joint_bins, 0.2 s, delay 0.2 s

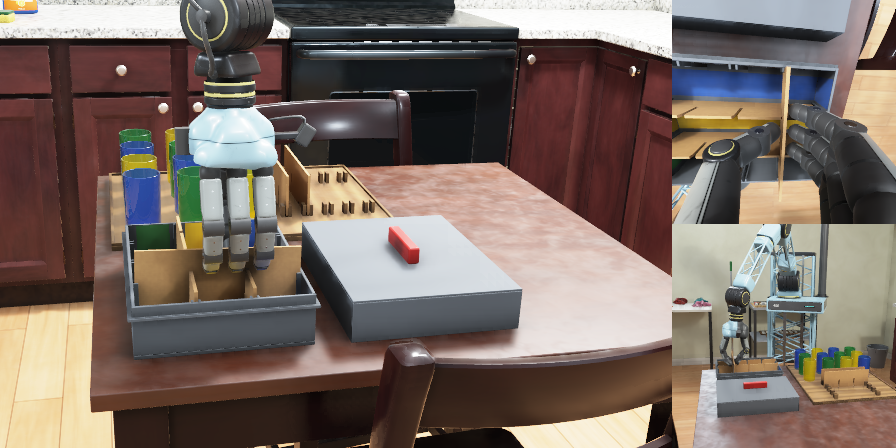R joints -3 50 -15 93 13 36 49, 789 -116 859, 4 -7 -100, 40 -91 9, 9, tips 0 -17 175, 30 15 178, 0 16 179, -30 15 178. Torso joints 534. Camera 1055 -1082 1247, -14 93 -33, 99 16 3

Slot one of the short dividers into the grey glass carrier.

128 128 128 128 128 128 128 0 128 128 128 128 128 128 128 129 128 128 128 128 128
